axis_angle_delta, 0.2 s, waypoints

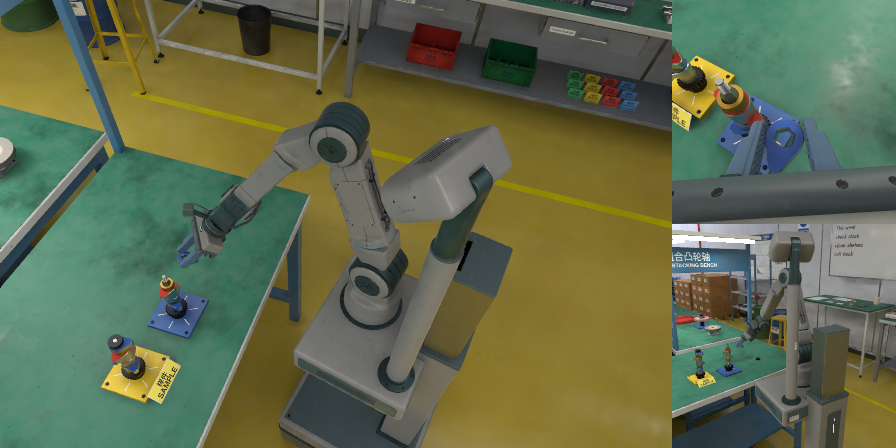R 517 168 174, 49 51 -71, 72 -69 -1, 36. Base. Camera -97 639 1221, 25 -57 -79, -88 -46 6

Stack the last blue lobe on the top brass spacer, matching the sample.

position: -1.4 2.2 2.3; rotation: 0.00 0.00 1.00 8.5; gripper: 0.0
base: 0.0 0.0 0.0
